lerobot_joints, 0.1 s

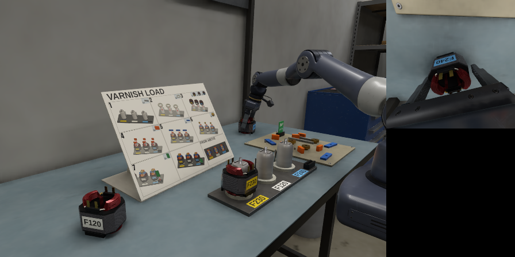R joints 27 77 20 11 72 -47, 720 -287 37, 24 8 -97, -30 95 0, 99. Torso joints 528. Base. Camera 4 785 331, 69 -68 -25, -70 -72 0
{"j1.pos": 26.8, "j2.pos": 77.1, "j3.pos": 20.2, "j4.pos": 11.0, "j5.pos": 72.5, "j6.pos": -46.8, "grip.pos": 90, "t1.pos": 528.4, "forward.pos": 0.0, "left.pos": 0.0, "turn_left.pos": 0.0}

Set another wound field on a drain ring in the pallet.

{"j1.pos": 26.8, "j2.pos": 77.5, "j3.pos": 20.7, "j4.pos": 11.1, "j5.pos": 71.5, "j6.pos": -47.0, "grip.pos": 90, "t1.pos": 528.5, "forward.pos": -0.1, "left.pos": -0.2, "turn_left.pos": 0.0}
